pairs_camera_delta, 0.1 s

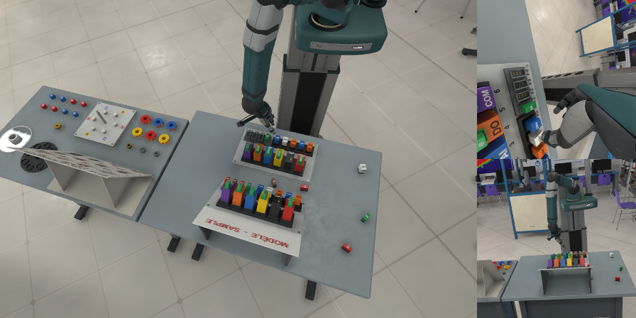R 142 -133 1163, 49 64 59, 4 -70 71, 25, tips 15 19 124, 15 74 126, 6 44 74. Base. Camera 1044, -5 -51 -86

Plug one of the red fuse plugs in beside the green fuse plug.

position x=+2 y=+0 z=-1 rotation rx=-1.0 ry=-0.8 rz=-0.6 grip=-5 thumb thumb_x=+0 thumb_y=+5 thumb_z=+0 index index_x=+0 index_y=-6 index_z=+0 middle middle_x=+0 middle_y=+0 middle_z=+0 | base forward=+0 left=+0 turn_left=+0.0
